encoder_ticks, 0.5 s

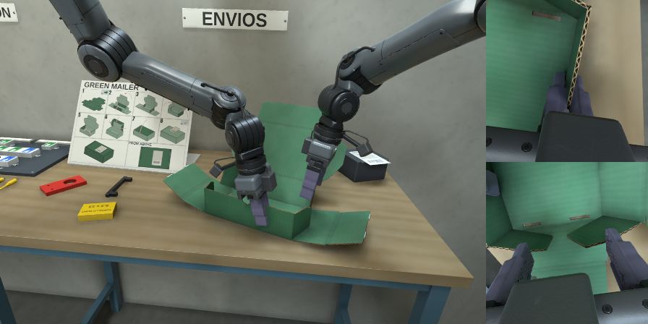R joints 45 45 -85 93 -58 -23 39, 367 -209 98, -4 15 -99, 100 -3 -5, 84. L joints 29 4 -85 72 -43 -46 34, 269 -123 37, 4 -25 -97, -100 3 -4, 7. Torso joints 719. Base. Camera -317 -326 435, 84 37 -38, 42 -91 3
2564,2560,1085,3108,1384,1786,2488,84,2381,2091,1079,2869,1564,1521,2431,7,719,0,0,2048

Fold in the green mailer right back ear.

2525,2570,1068,3128,1441,1748,2471,84,2380,2092,1077,2866,1575,1520,2431,0,718,0,0,2048
